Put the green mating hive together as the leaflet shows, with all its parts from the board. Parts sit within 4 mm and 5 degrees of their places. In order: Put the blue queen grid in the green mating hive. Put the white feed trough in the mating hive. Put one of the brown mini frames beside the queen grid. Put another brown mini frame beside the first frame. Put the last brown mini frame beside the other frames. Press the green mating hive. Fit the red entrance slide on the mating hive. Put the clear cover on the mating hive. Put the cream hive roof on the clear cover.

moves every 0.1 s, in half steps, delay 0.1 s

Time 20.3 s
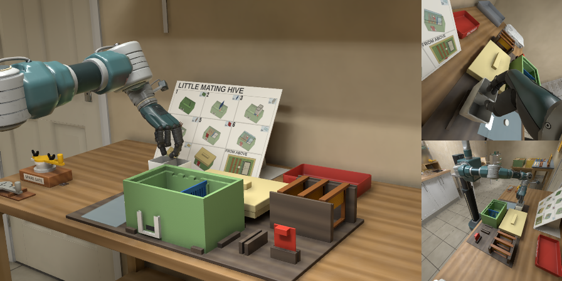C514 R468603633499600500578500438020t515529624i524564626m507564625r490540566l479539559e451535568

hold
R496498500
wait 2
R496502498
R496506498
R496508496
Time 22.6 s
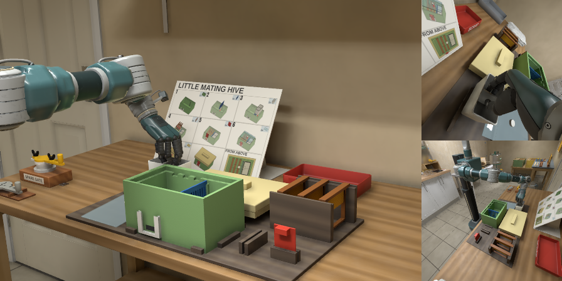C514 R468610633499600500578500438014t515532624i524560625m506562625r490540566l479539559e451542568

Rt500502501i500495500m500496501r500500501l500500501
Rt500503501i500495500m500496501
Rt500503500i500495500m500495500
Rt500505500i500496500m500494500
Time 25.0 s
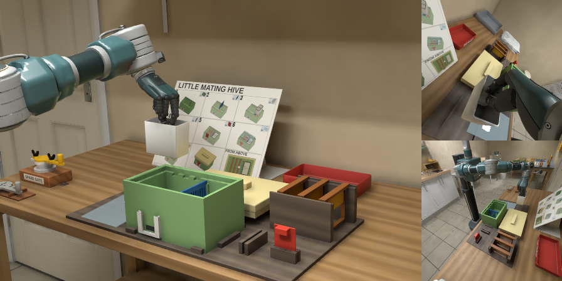C514 R469579631500600500582500442000t515538624i524552626m506554625r490542556l478542551e456523563

R520486428500462500500e565458416
R519496430500462500500e555460417
R517498433500462500500e549470419
R515500437498462502500e547486420
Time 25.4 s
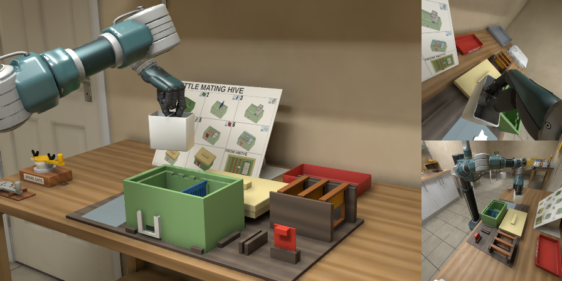C514 R474574616500600501595500469000t515538624i524552626m506554625r490542556l478542551e472513542

R514500441498462502500e543492420
R516500443500462500500e539498420
R516500443500462500500e535500415
R514498443500462500500e531502413
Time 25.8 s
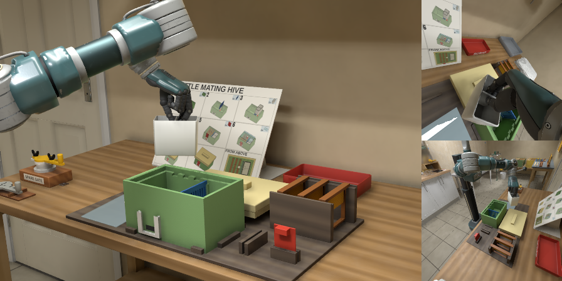C514 R477575606500600500600500492000t515538624i524552626m506554625r490542556l478542551e478511530

R512498445500462500500e529512413
R514498447500462500500e528520408
R516500445500462500500t503511497r500501500
R516500443500462500500
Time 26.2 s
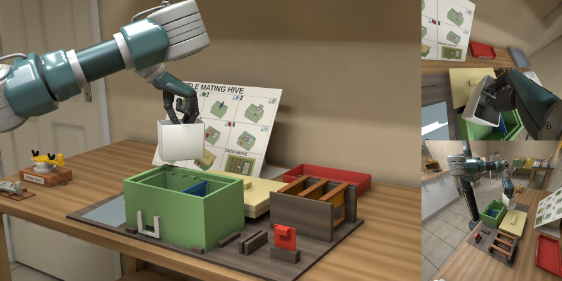C514 R481575595500600500598500519000t515538624i524552626m506554625r490542556l478542551e484513512

R514498443500462500500
R514498443500462500500
R514498441500460500500
R517498437500460500500
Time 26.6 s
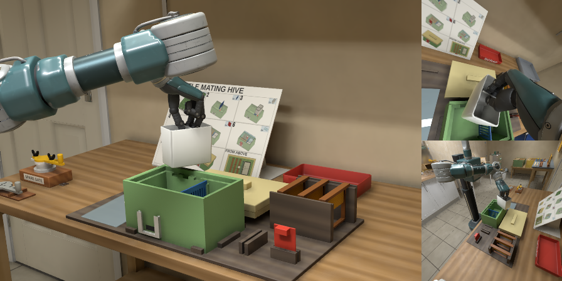C514 R485575583500600500590500544000t515538624i524552626m506554625r490543556l478542551e487518492

R519498434500462500500
R520498428500462500500
R522500424500464500500
R522502422500466500500
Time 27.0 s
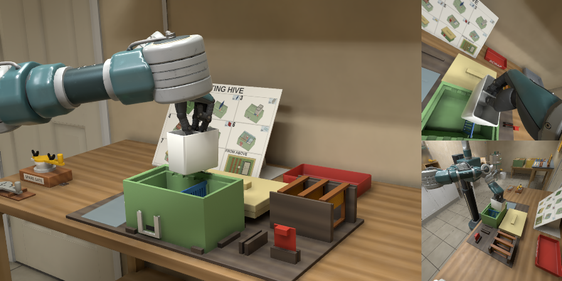C514 R489575570499600500575500566000t515538624i524552626m506554625r490543556l478542551e484526471

R519508432500476500500
R513518449500486500500
R507520471
R501516488
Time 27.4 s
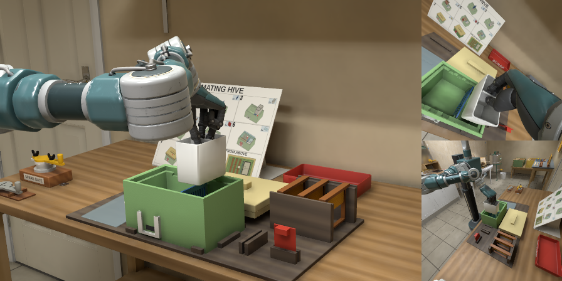C514 R494577556499600501562500578000t515538624i524552626m506554625r490543556l478542551e477534453

R498510498
R496506500
R496504500
Rt501511496i498493497
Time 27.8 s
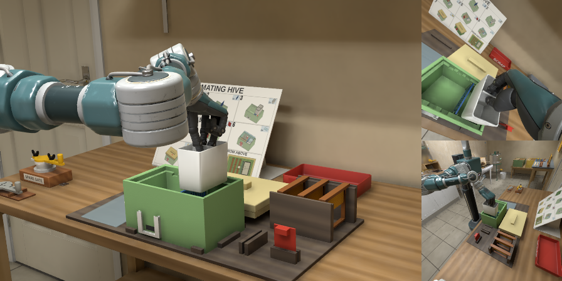C514 R494579555499600500562500579000t515538624i524552626m506554625r490543556l478542551e476535452

hold
R498500500
hold
hold
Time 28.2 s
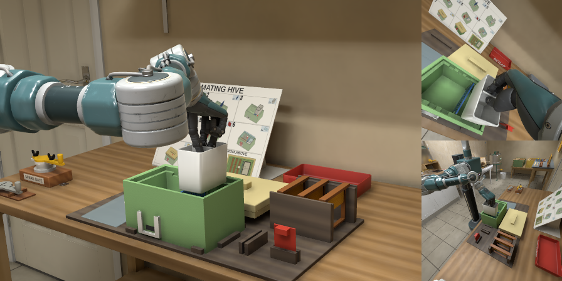C514 R494580555499600500562500579000t515538624i523552625m506554625r490543556l478542551e476535452

hold
R496500500502504498500
R498504500505512492500
R498508500505514492500
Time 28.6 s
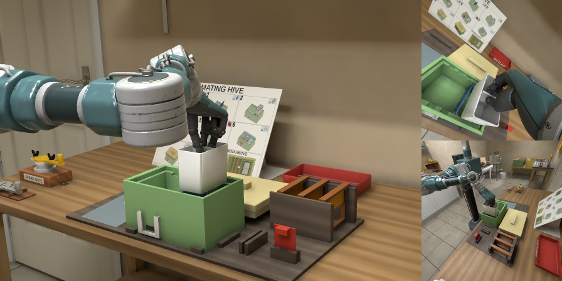C514 R494580555500600501562500578000t515538624i523552625m506554625r490543556l478542551e476536452

R498510500
R498510500
R496512500
R496512500
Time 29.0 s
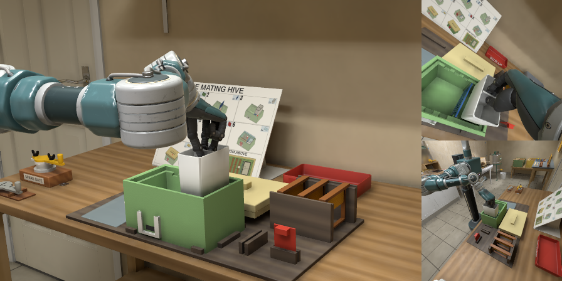C514 R495582555503600503567496574000t515538624i523552625m506554625r490543556l478542551e476536451

R496510500
R498510500
R498510500
R496508500
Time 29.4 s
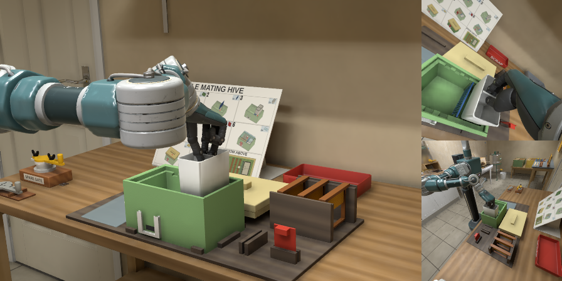C514 R495585555503600502567496574000t515538624i523552625m506554625r490543556l478542551e476536451

R496504500
hold
hold
hold
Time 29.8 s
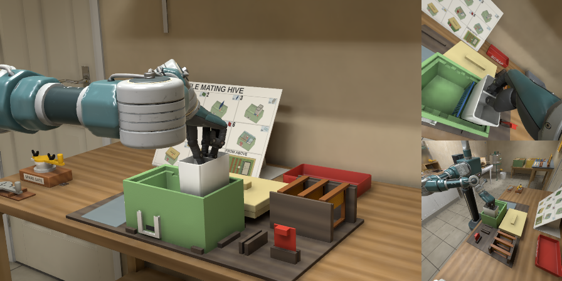C514 R495586554503600502567496574000t515538624i523552625m506554625r490543556l478542551e476536451

R496516500
R496536500
R498554500
R498560500
R498564500502500500500
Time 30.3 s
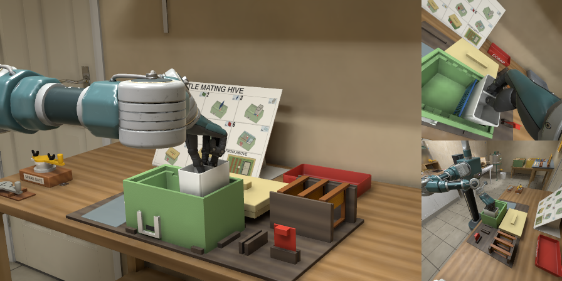C514 R495592554503600502567496574000t515538624i523552625m506554625r490543556l478542551e476537452

R496560500
R496548500
R496534500
hold
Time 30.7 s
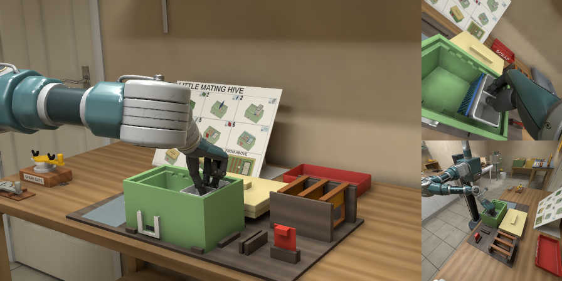C514 R495605554503600503567496574000t515538624i523552625m506554625r490543556l478542551e477538453

hold
R498498500
hold
hold
